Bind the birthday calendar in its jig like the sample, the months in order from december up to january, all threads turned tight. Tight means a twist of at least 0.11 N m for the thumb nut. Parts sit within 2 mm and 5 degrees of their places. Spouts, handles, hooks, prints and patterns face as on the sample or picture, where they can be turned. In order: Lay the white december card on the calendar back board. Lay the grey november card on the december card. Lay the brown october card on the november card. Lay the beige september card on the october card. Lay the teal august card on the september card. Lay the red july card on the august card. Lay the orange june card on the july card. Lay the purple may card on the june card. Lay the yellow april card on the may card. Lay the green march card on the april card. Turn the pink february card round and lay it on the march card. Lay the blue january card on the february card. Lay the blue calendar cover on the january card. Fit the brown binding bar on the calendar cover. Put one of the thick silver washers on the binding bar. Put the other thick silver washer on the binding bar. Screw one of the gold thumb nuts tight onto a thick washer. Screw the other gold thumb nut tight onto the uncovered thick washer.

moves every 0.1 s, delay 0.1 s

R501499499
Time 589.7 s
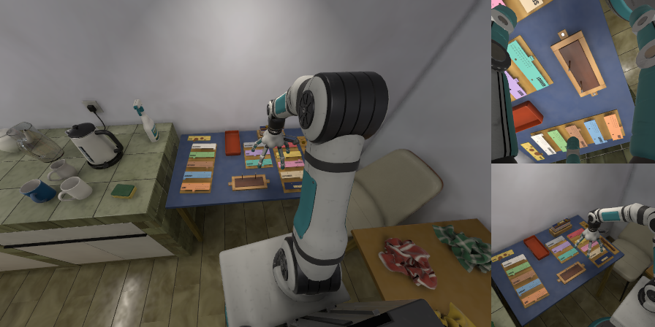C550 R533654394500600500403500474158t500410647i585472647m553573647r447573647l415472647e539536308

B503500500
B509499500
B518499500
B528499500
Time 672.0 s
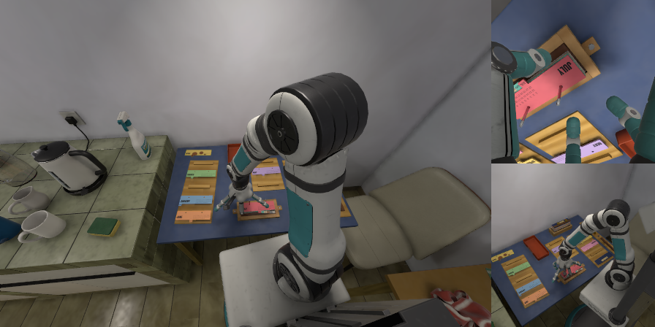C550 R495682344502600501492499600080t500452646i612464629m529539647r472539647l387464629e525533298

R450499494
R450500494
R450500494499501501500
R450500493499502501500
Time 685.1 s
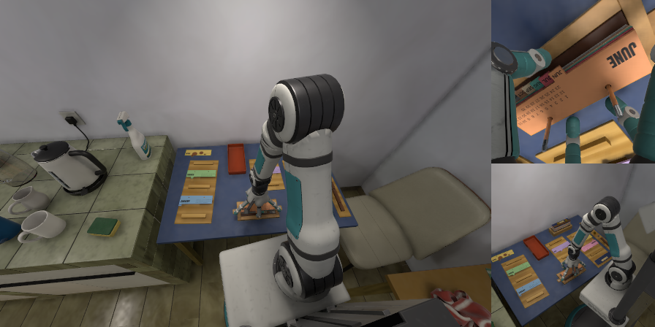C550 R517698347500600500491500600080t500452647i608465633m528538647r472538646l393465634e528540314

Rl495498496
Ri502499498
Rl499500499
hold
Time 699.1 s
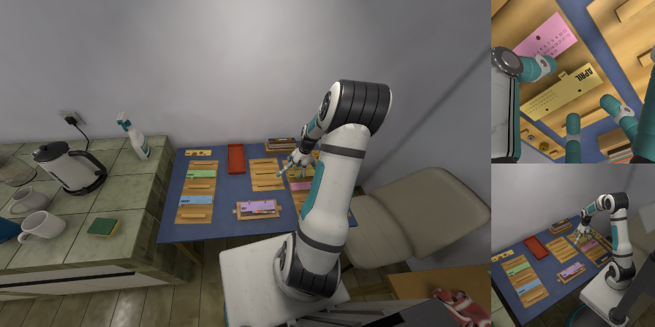C550 R575683395499600499490501599064t500460646i613463629m524532646r477533646l394466636e557548326

R530517524
R521521516
R512520509
R504515503
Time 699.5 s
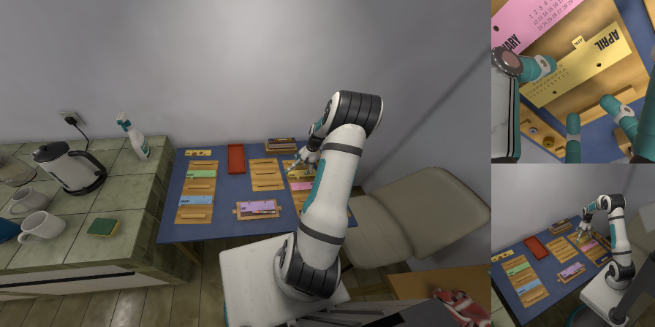C551 R585692403499600499490501599064t500460646i613463629m524532646r477533646l394466636e563558334

R500508500
hold
hold
hold
hold
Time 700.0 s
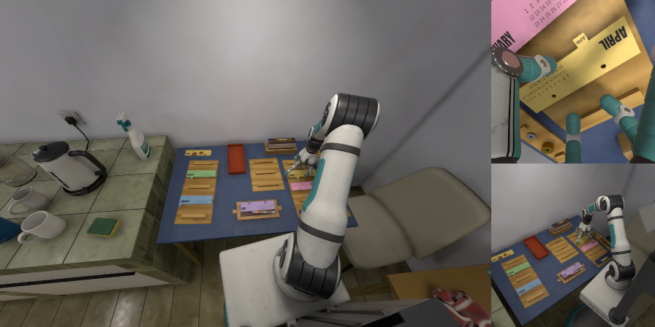C550 R585694404499600499490501599064t500460646i613463629m524532646r477533646l394466636e563559335

R500506498501500499500t500501500m499500500r500499500l493497493
R500514497t500502500i499500501m498498500r501499500l493498494
R500517498t500504499i496501503m497496499r502497499l496499497
R500515499t500501500i499500500m500499500r500500501l495498495
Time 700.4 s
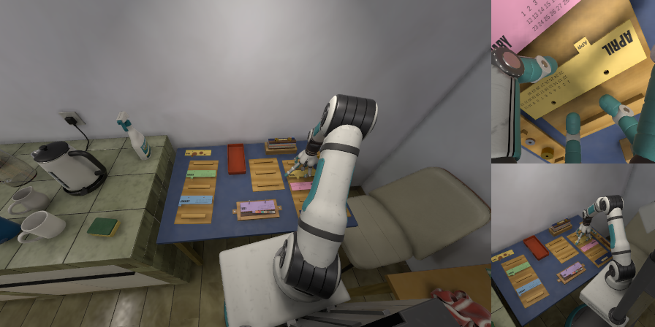C550 R585699403500600500490500599061t500462646i612463630m522531646r477531646l390465632e563562337

R500511499t500499500i501500499m501501500l497499497
R500506499t500498501r499501501
R500502499
hold
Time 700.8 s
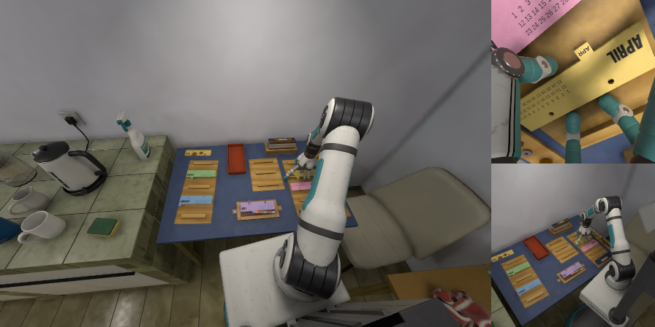C550 R585703403500600500490500599063t500461647i613463629m523531646r477532647l388464630e564564339

hold
Rt500502500m499499501r502498500
Rt500505500m497497501r504495500
Rt500505500m497496500
Rt500505500m496495500r503495500
Rt500505500m497495500r504495500
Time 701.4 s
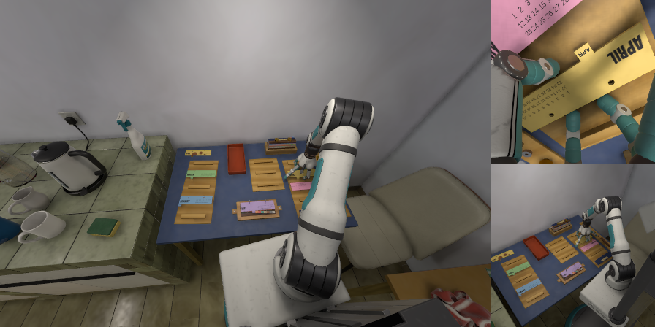C550 R585703403500600500490500599053t500465647i613463629m521529647r480528647l388464629e564564339

Rt500503500m497495500r504495500
Rt500503499m499498499r502497499
Rt500506497i496501504m497496497r502496497l504501504
Ri494502505l506502505
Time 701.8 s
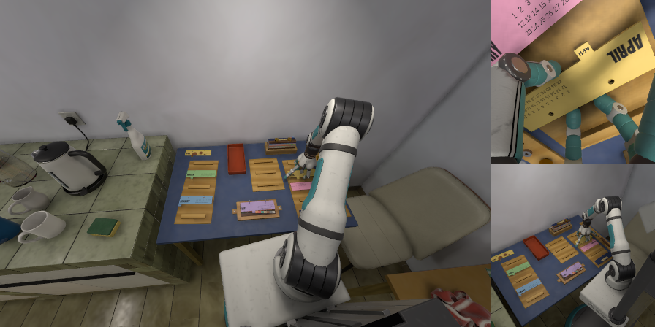C550 R585703403500600500490500599049t500466647i613463629m519526647r482526648l388464629e564564339

Rt500508497i494502505m497495498r503495498l506502505
Rt500507498i494502505l506502505
Ri494502505m498495499l506502505
Ri494502505r502494498l506502505
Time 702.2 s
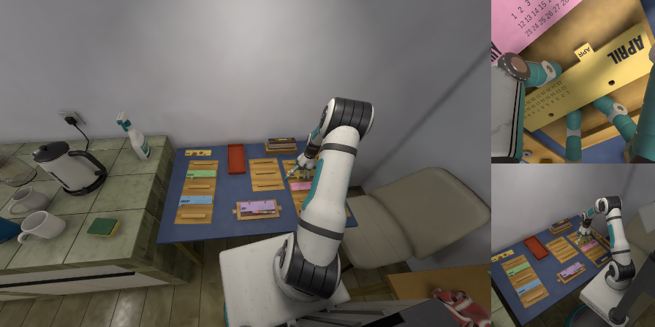C550 R585703403500600500490500599048t500467647i606466635m518526646r482526647l395466636e564564339

R500498499l503501502
R500493499i499500501l500500499
R499485499i501500499
R498472498
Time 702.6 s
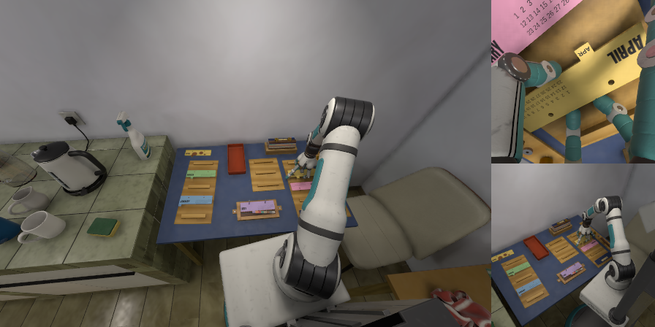C551 R585700403500600500490500599048t500467647i602467639m518526647r482525647l401468641e563562337

R495462496
R486461488
R476467480
R466479472
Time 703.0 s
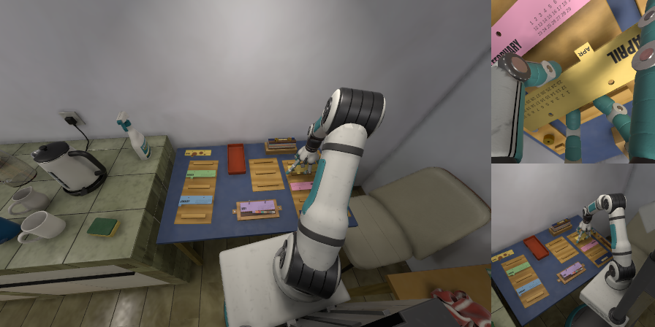C550 R579685399500600501490499599048t500467647i598468641m518526647r482525647l402468641e558551328

R460491467
R457498465
R457499465
R458499465m499494499r501494499
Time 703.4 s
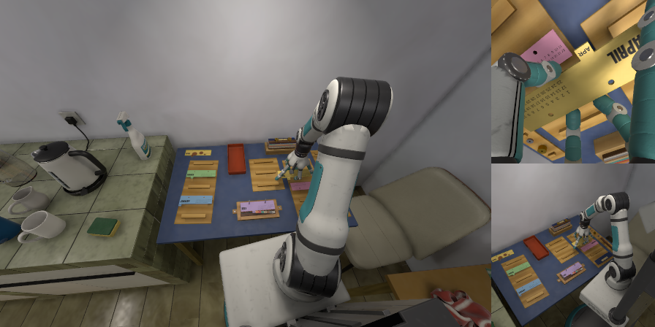C550 R564682386501600501490499599048t500467647i598468641m518526647r482525647l402468641e552544321

R458500466
R458500466499500500500
R458500465
R458499465
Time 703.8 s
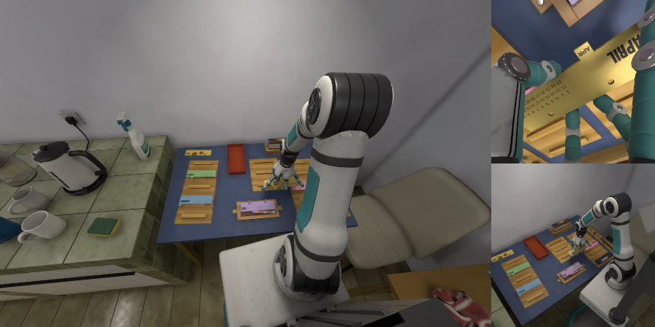C550 R545682371502600500490500599048t500467647i598468641m519526647r481525647l402468641e544538312

R459499465
R460500466
R461501468
R467503473
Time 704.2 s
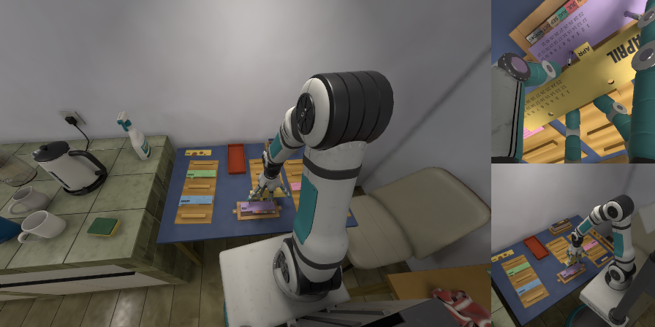C550 R526683354502600500490500599048t500467647i598468641m519526647r481525647l402468641e535533302

R475506479
R485507488
R494508495
hold
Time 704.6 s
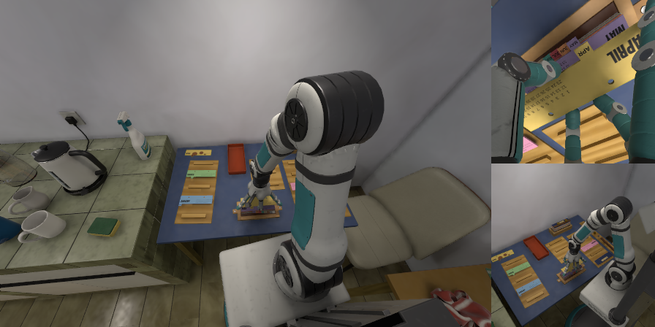C550 R518685348502600500490500599048t500467647i598468641m519525647r481525647l402468641e533533302

R501501499
R501499499500499500500
hold
R501499500500500500500
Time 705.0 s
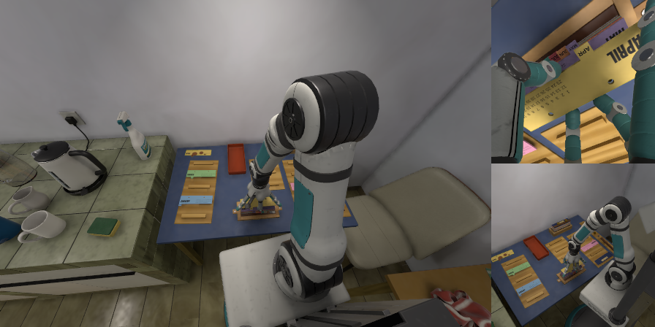C550 R518686348501600500489500599048t500467647i598468641m519525647r481525647l402468641e532534303

hold
R502500501500500501500
R502501501501500501500
R502502501
R501502500
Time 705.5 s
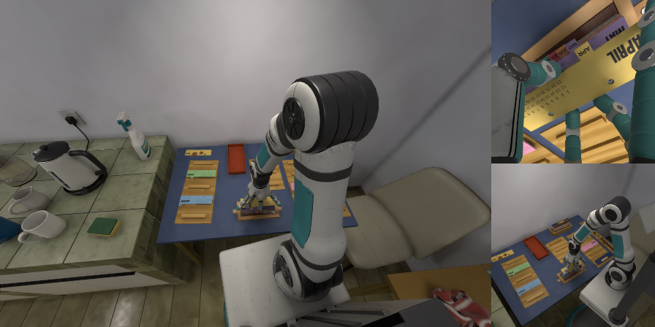C550 R518687349501600500489500599048t500467647i598468641m519525647r481525647l402468641e532534303

R501503500
R501503499
hold
hold
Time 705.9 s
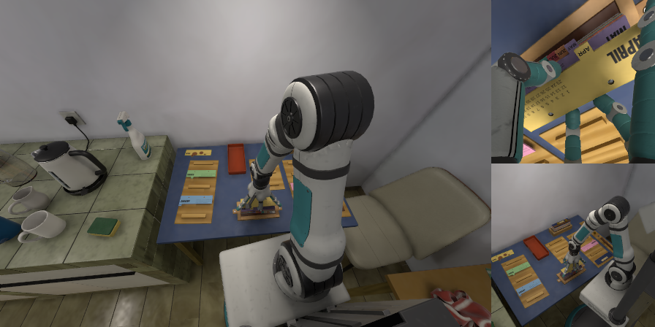C550 R518688349501600500489500599048t500467647i598468641m519525647r481525647l402468641e532535305

hold
R501505499500500501500
R501510499
R500513500
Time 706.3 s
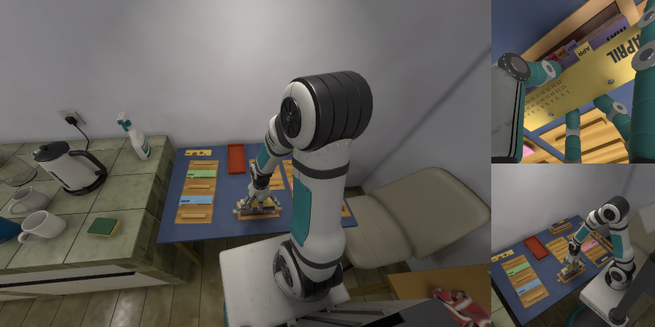C550 R518689349500600500489500599048t500467647i598468641m519525647r481525647l402468641e531535306

R500513500
R501510500
R501506499
hold
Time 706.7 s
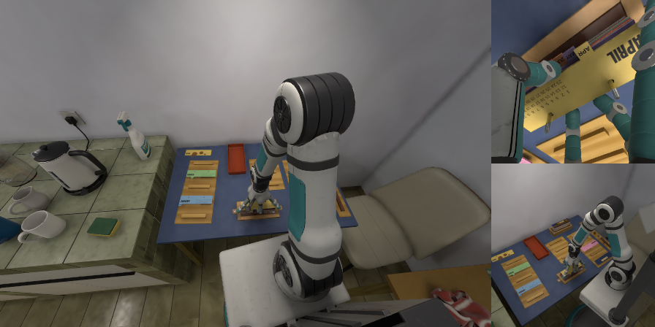C550 R518695349500600500489500599048t500466647i598468641m519525647r481525647l402468641e530538312

R501500499
hold
R501500499
hold
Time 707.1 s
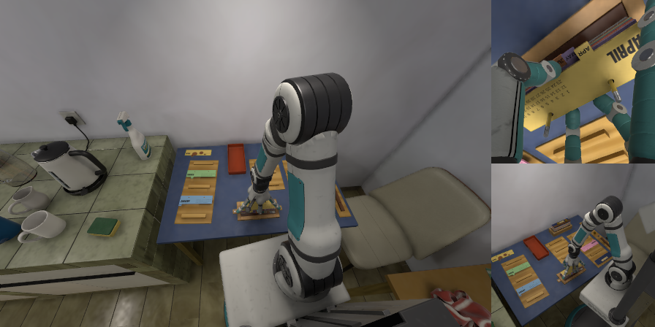C550 R518695349500600500489500599048t500466647i598468641m519525647r481525647l402468641e530538312

hold
hold
hold
Rt500504499i503499498m500497499r501497499l497499498
Rt500501500i501500500m500499500r500499500l499500500
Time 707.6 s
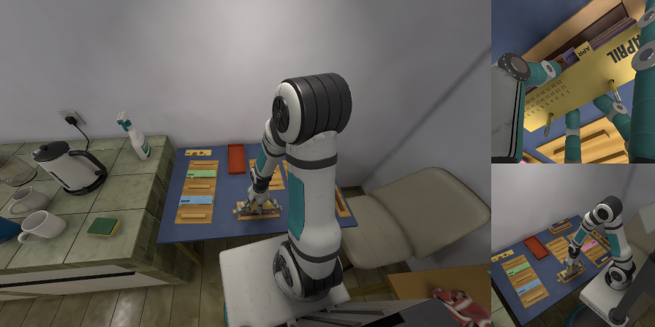C550 R518695349500600500489500599048t500466647i598468641m519525647r481525647l402468641e529538312

Rt500499500m500501500r500501500
Rm501501500r499501500
Rt500499500i499500501l501500500
Rt500499500i500500501m501501500r499501500l500499500
Rt500495500i501499499m503504500r497504500l498499499
Rt500491499i508497494m504506499r495506499l492497494
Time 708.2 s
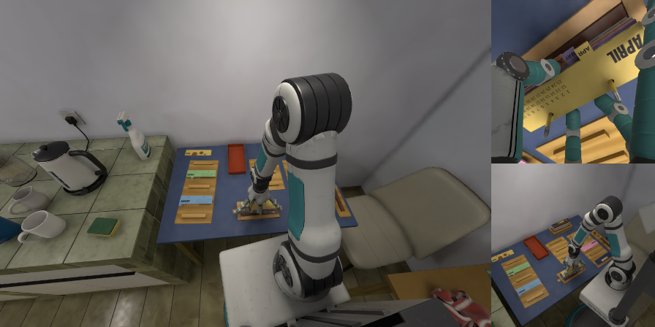C550 R518695349500600500489500599052t500465647i598468641m520527647r481527648l402468641e529538312

Ri510497492r496505499l490497492
Rt500498499i508497493
Rt500503500i507498494m501501500l495499496
Ri508497493l496499497
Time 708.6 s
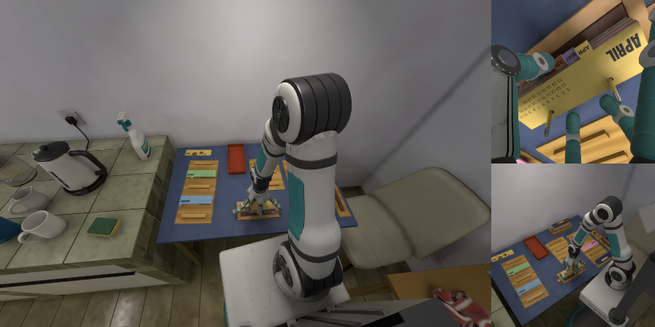C550 R518696349500600500489500599066t500457646i605466636m523533647r476532647l395465636e529538312

Ri507498494l496499497
hold
Rl496499496
hold
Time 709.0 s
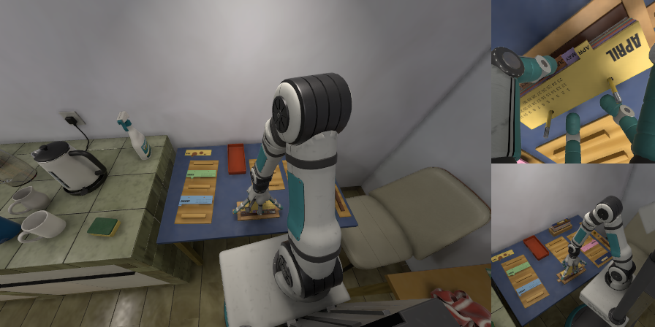C550 R518695349500600500489500599065t500460646i612464630m524533647r476533647l391465633e529538312

hold
R501498499
R501493499
R501485499
R501477500
R501472500
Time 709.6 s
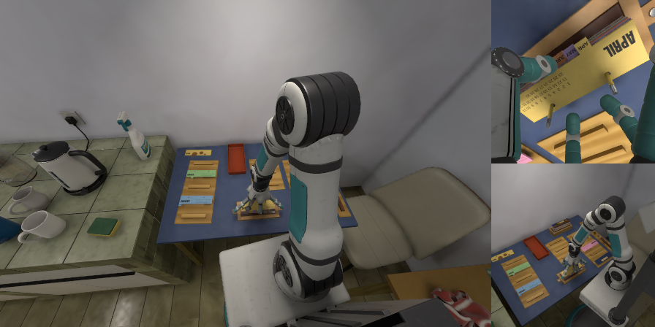C550 R518691348500600500489500599065t500460646i612464630m524533647r476533647l391465633e530537309

R494474504
R483482511499501500500
R471491520
R462497527500501500500
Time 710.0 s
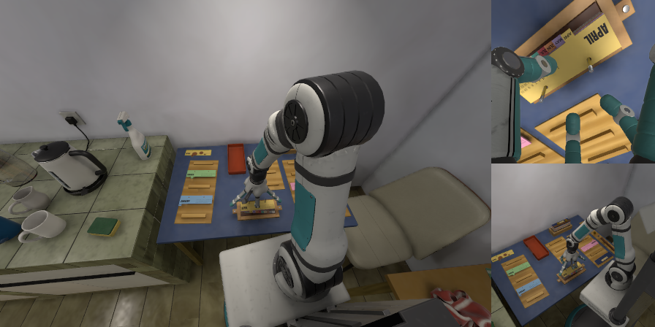C550 R513682352500600500490500600065t500460646i613464630m524533647r476533647l391465633e532533301

R456499530500501501500
R455499530500501501500
R455499530500502501500
R456499530
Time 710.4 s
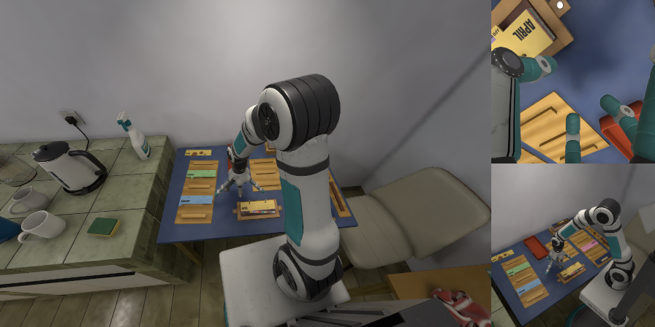C550 R493682365500600500492500600065t500460646i613464630m524533647r476533647l391465633e524538308

R456499530
R456499530501501500500
R455499530501502500500
R455499531500502501500
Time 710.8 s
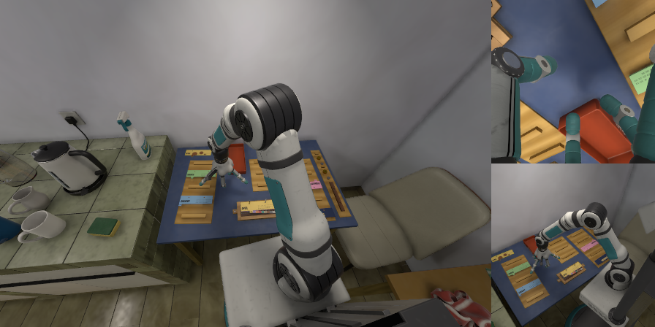C550 R471682380501600500494500600065t500460646i613464630m524533647r476533647l391465633e511548318

R456499531
R456500530501501501500
R456503529501501501500
R458508528500501501500
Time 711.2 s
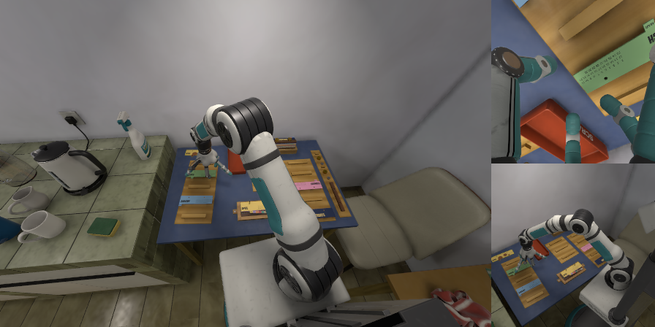C550 R451682393500600499496501600065t500460646i613464630m524533647r476533647l391465633e501561326

R464515524500501501500
R475521518501501501500
R486521510
R495516503
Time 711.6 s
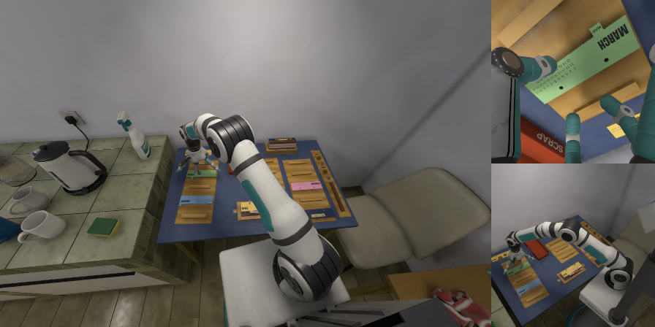C551 R439691401500600499498501600065t500460646i613464630m524533647r476533647l391465633e494575332

R500509500
hold
R501499500
hold
hold
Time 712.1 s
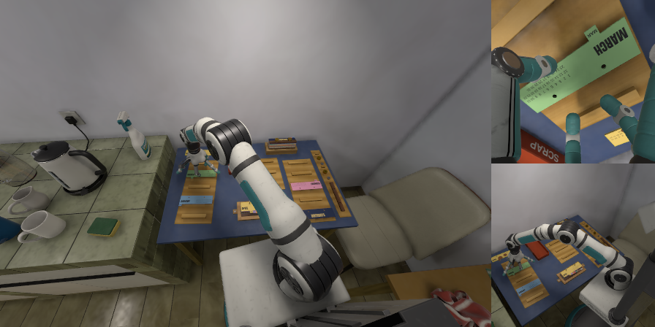C550 R438693401499600500497500600065t500460646i613464630m524533647r476533647l391465633e493577333

hold
hold
R502498499
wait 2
R501499500
hold
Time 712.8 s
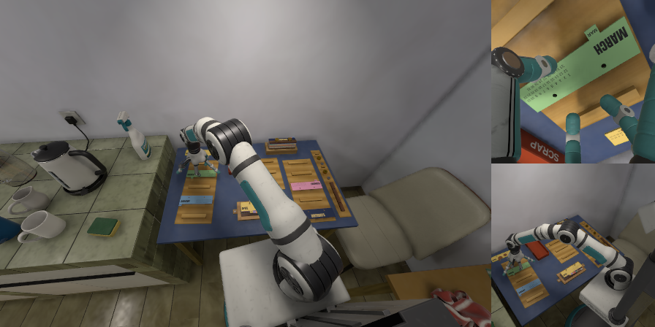C550 R438693401499600500497500600065t500460646i613464630m524533647r476533647l391465633e493577333

R501500499
R501506499500501500500t500504499i499500501m498497499r502497499l497499497
R501513499500501499500t500501500i500500499m499499500r501499500l496498496
R501517499l498499498
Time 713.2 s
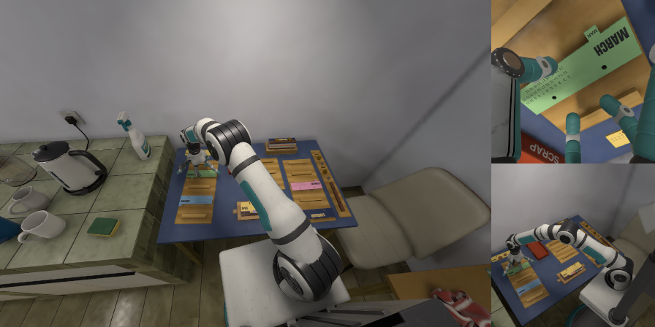C550 R438695401500600500498500600061t500462646i612464630m523532646r477532646l391465633e493578333

R501517499l497499498
R501511499i502499498l496499496
R501506499i502499498l497499497
hold
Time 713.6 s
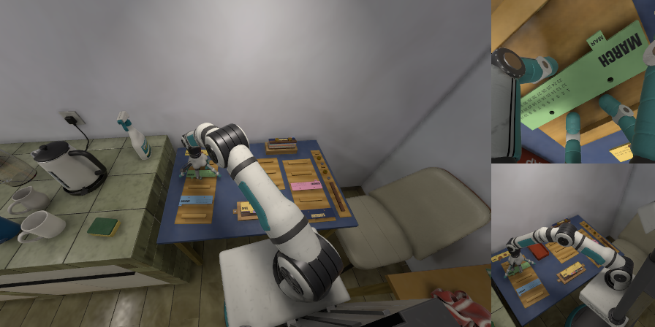C550 R438702401500600500498500600062t500461646i609464633m523532647r477532647l389464630e492582335

R501500499i504499496
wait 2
Rt500501500m499498500r501499500
Rt500504500m497496500r503496500
Rm497496500
Rt500504500m497496500r503496500
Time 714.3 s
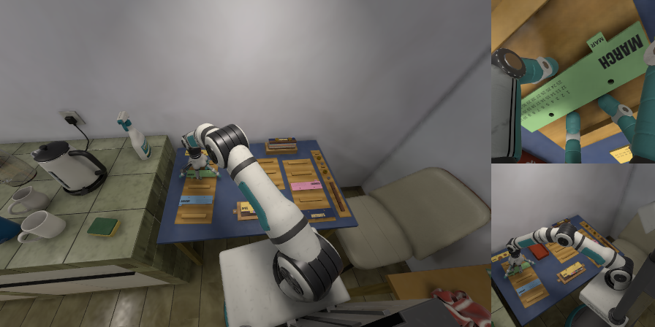C550 R438702401500600500498500600057t500464646i609465632m521529647r478530647l387463629e491582335

Rt500504500m497496500r503496500
Rt500504500m497496500r503496500
Rt500501500m500499500r501499500
Rt500504498i502499498m498497498r502497498l502501502
Rt500505498i499500501m498496498r502496498l506502505
Rt500506498i497501503m497495498r503496498l506502505
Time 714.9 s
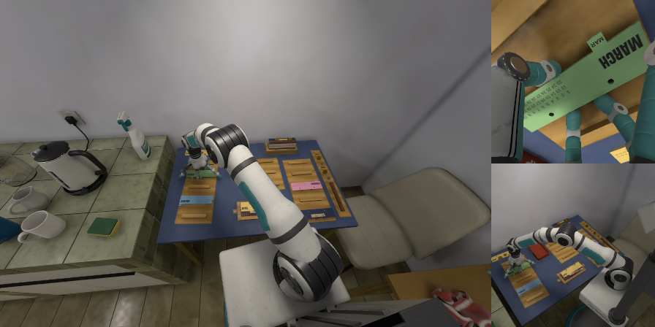C550 R438702401500600500498500600050t500466647i609465632m519527647r481527647l388464630e491582335

Ri496501503r502496499l506502505
Ri496501503m498496499l506502505
Ri497501502l506502505
R501498500i496502503l506502504
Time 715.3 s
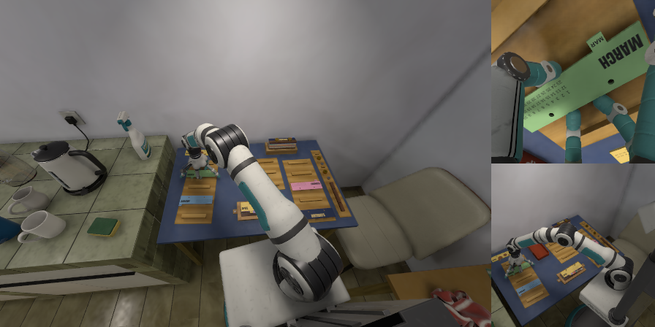C550 R438702401500600500498500600049t500467647i604466636m518526646r481526647l396466637e491582335

R501493500
R501485499i496501503
R502472498l504501502
R505462496
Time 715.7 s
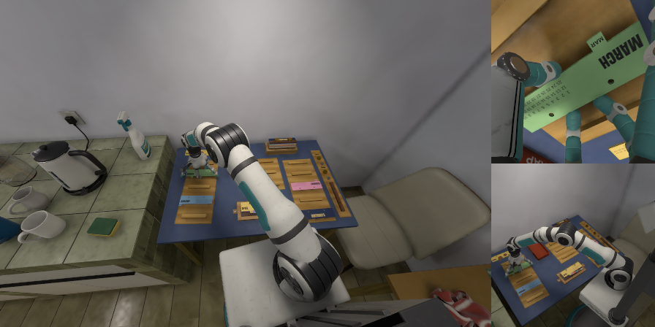C550 R438700401500600500498500600049t500467647i601467639m518526647r481526647l401468640e492581334

R515461490500499500500
R525466484
R535478477500499500500
R542489471
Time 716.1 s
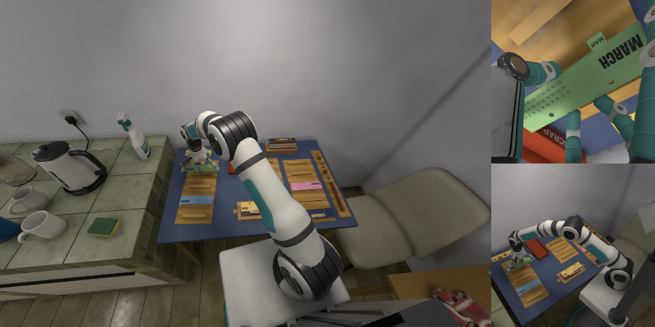C550 R444684397500600500497500600049t500467647i599468640m518526647r481526647l404469642e497567329

R545496469499499500500
R545498470i501500499r501495498
R545499470499499499500
R545499469
